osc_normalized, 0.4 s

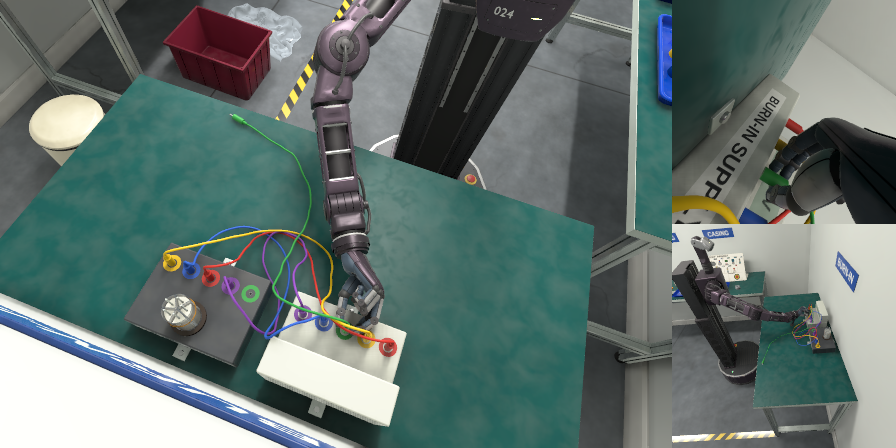R 733 -186 73, 96 -23 -16, 24 97 5, 11, tips 11 27 105, 20 50 106, 6 51 105, -9 36 47, -18 35 42. Base. Camera 876 -210 713, -44 -5 -90, -23 97 6

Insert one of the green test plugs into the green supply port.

[0.004, -0.009, 0.093, 0.446, 0.420, -0.254, 0.57, 0.006, -0.008, 0.001, 0.001, 0.018, -0.001, 0.000, 0.010, -0.002, 0.002, -0.005, 0.016, -0.002, -0.006, 0.019, 0.000, 0.000, 0.000]
